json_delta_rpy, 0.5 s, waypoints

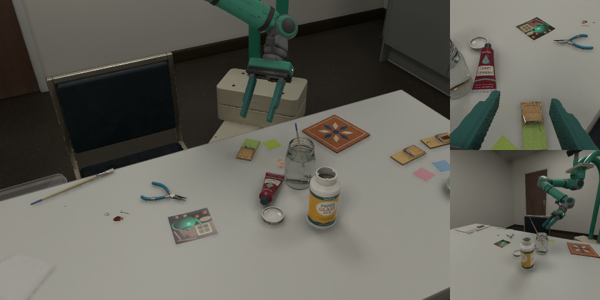R 611 294 120, 75 -4 -66, -11 -99 -8, 72. Camera 1667 645 823, -74 -32 -60, -37 93 -4

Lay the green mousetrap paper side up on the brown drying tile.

{"arm": {"position": {"x": -9.8, "y": -17.2, "z": -40.9}, "rotation": {"roll": -4.9, "pitch": -5.8, "yaw": 9.3}}}
